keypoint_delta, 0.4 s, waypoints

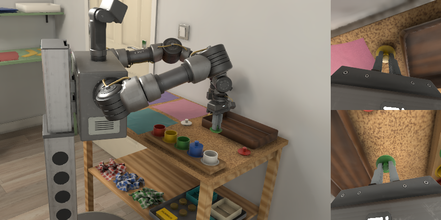R 268 616 1402, 0 100 0, -75 0 -67, 17. L 298 662 1691, 0 100 0, 20 0 -98, 17. Base. Camera 687, 2 36 93, 100 -6 0

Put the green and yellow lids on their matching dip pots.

R450460458496499497503499503 L500500500499500504501500496 B500500500
